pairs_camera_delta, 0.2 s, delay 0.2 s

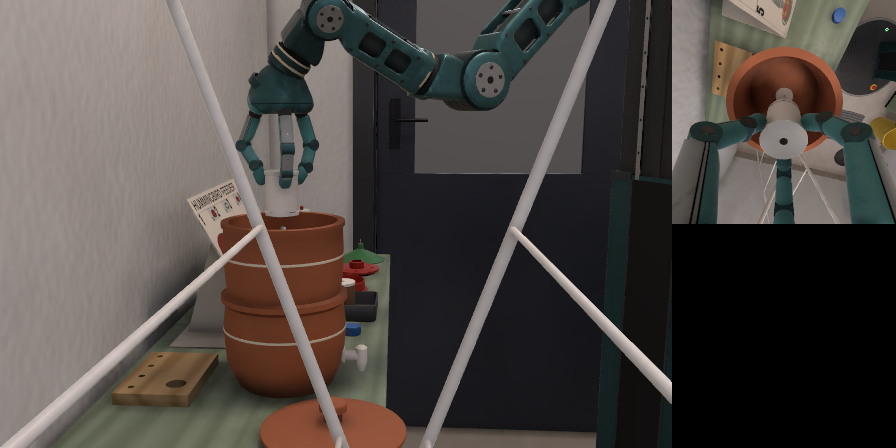R -81 -71 1024, 1 99 17, 96 4 -29, 44, tips 0 -31 152, 26 15 152, -26 15 152. Base. Camera 418, -1 -99 -17

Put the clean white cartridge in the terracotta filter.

position x=+1 y=+7 z=+2 rotation rx=-0.2 ry=+0.0 rz=+0.2 grip=-15 thumb thumb_x=+0 thumb_y=+15 thumb_z=-5 index index_x=-20 index_y=-12 index_z=-10 middle middle_x=+20 middle_y=-11 middle_z=-9 | base forward=+0 left=+0 turn_left=+0.0
